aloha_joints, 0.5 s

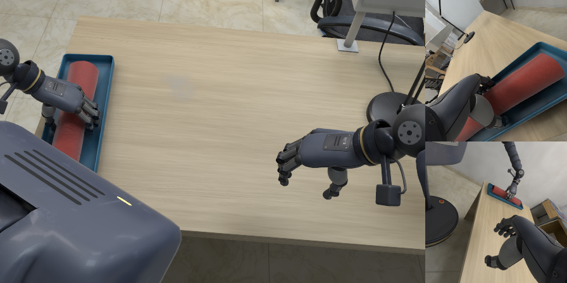R joints 88 50 -73 104 118 -78 -44, 456 -134 193, 0 0 -100, -16 99 0, 60, tips 15 9 124, 21 84 125, 4 84 125, -13 85 122, -27 87 110. L joints 46 93 -64 108 119 -48 -60, 408 393 24, 1 0 -100, -51 86 0, 68, tips 15 -5 124, 21 -88 125, 4 -89 125, -13 -89 121, -27 -88 110. Torso joints 575. Camera 30 -152 821, 53 26 -81, 52 -85 7
[0.795, 1.617, -1.112, 1.887, 2.081, -0.838, -1.049, 0.71, 0.015, -0.005, 0.124, 0.021, -0.088, 0.125, 0.004, -0.089, 0.125, -0.013, -0.089, 0.121, -0.027, -0.088, 0.110, 1.534, 0.875, -1.280, 1.819, 2.062, -1.363, -0.769, 0.62, 0.015, 0.009, 0.124, 0.021, 0.084, 0.125, 0.004, 0.084, 0.125, -0.013, 0.085, 0.122, -0.027, 0.087, 0.110, 0.575]

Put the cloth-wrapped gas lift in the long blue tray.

[0.830, 1.648, -1.060, 1.911, 2.092, -0.910, -1.003, 0.72, 0.015, -0.005, 0.124, 0.021, -0.089, 0.126, 0.004, -0.089, 0.125, -0.013, -0.089, 0.121, -0.028, -0.091, 0.109, 1.534, 0.875, -1.279, 1.819, 2.062, -1.363, -0.769, 0.62, 0.015, 0.009, 0.124, 0.021, 0.084, 0.125, 0.004, 0.084, 0.125, -0.013, 0.085, 0.122, -0.027, 0.087, 0.110, 0.575]
